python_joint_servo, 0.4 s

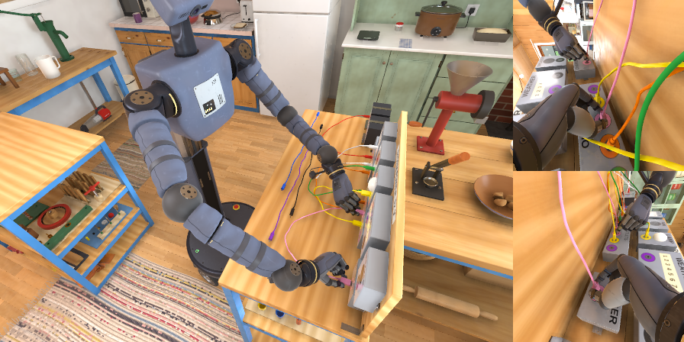R joints 74 30 -113 44 0 37 18, 725 -207 915, 74 14 -66, -20 98 0, 2, tips 19 35 123, 16 60 125, 7 45 63, -11 43 56, -22 42 51. L joints 32 16 -41 78 32 -31 -62, 675 52 921, 79 11 -61, -19 98 -7, 4, tips 17 -33 124, 17 -58 126, 7 -45 63, -10 -43 56, -22 -41 51. Torso joints 795. Base. Camera 743 -580 1691, -44 56 -70, 82 57 -7
right.servo_j([1.296, 0.526, -1.968, 0.766, -0.007, 0.644, 0.313])
right.gripper.move(0.002)
right.move_thumb(0.019, 0.035, 0.123)
right.move_index(0.016, 0.060, 0.125)
right.move_middle(0.007, 0.045, 0.063)
right.move_ring(-0.011, 0.043, 0.056)
right.move_little(-0.022, 0.042, 0.051)
left.servo_j([0.565, 0.281, -0.717, 1.369, 0.557, -0.548, -1.075])
left.gripper.move(0.004)
left.move_thumb(0.017, -0.033, 0.124)
left.move_index(0.017, -0.058, 0.126)
left.move_middle(0.007, -0.045, 0.063)
left.move_ring(-0.010, -0.043, 0.056)
left.move_little(-0.022, -0.041, 0.051)
torso.move(0.795)
base.move(0.000, 0.000, 0.000)

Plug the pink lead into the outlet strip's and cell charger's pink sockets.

right.servo_j([1.278, 0.469, -1.960, 0.651, 0.000, 0.691, 0.315])
right.gripper.move(0.000)
right.move_thumb(0.020, 0.072, 0.104)
right.move_index(0.024, 0.022, 0.103)
right.move_ring(-0.010, 0.042, 0.056)
left.servo_j([0.568, 0.283, -0.713, 1.367, 0.554, -0.545, -1.076])
left.gripper.move(0.000)
left.move_thumb(0.019, -0.064, 0.110)
left.move_index(0.022, -0.028, 0.110)
left.move_little(-0.021, -0.041, 0.051)
